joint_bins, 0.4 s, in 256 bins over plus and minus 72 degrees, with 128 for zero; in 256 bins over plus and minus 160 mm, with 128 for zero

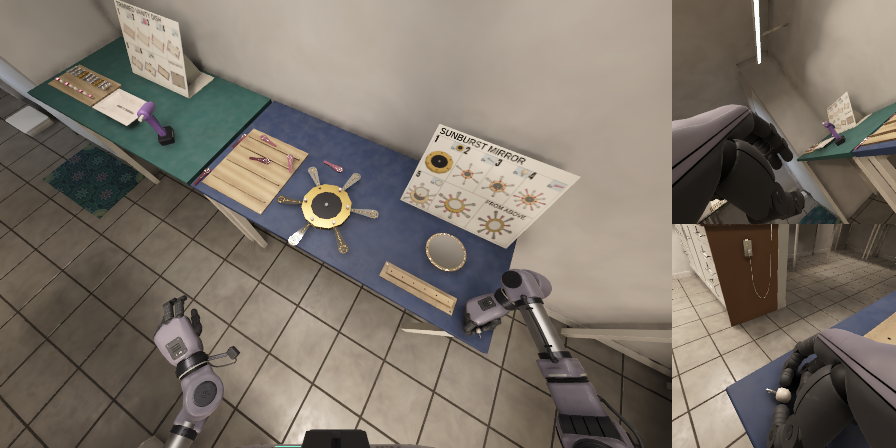R joints -11 44 92 74 -107 -80, 201 -454 -10, -49 -15 -86, -9 99 -12, 10, tips 15 28 108, 22 64 110, 5 43 74, -11 40 66, -27 38 59. L joints -55 24 117 -96 -52 125, 261 400 144, 63 44 -64, -53 -37 -77, 34, tips 15 -22 125, 23 -72 125, 5 -72 125, -11 -40 66, -27 -38 59. Torso joints 634. Base. Head 0 66. Camera 220 0 786, 41 0 -91, 0 -100 0

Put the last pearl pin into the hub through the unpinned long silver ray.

128 128 128 128 128 128 5 128 132 128 127 122 128 128 128 128 128 128 128 128 128 128 128 128 128 128 128 128 92 128 128 128 128 128 128 128 128 128 128 128 128 128 128 128 128 128 128 128 128 128
